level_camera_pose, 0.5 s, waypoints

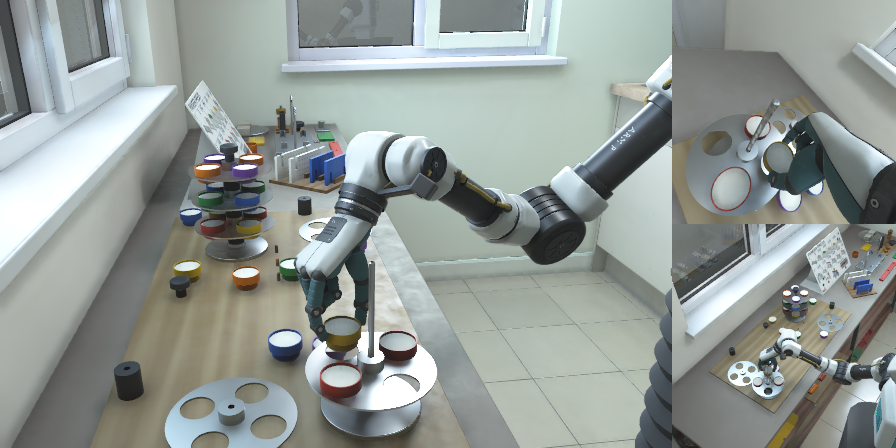R 0 393 655, 10 99 -14, -80 0 -61, 30, tips 15 15 125, 15 74 125, 6 45 63, -10 43 56, -22 41 51. Base. Camera 504, 0 36 93, 100 1 0
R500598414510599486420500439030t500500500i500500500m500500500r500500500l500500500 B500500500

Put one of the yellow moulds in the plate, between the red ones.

R500602414509598483420497439015t500516498i502485498
